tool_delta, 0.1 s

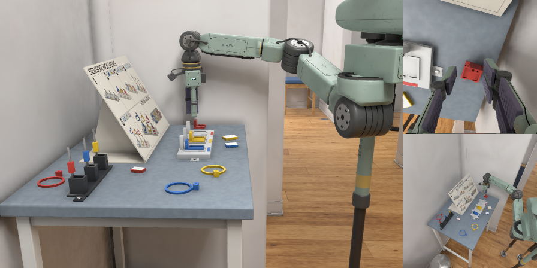R -37 301 1444, 0 100 2, -14 -2 99, 42. Base. Camera 369, -1 26 97, 100 2 0

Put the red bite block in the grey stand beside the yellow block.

R498509501499500512500
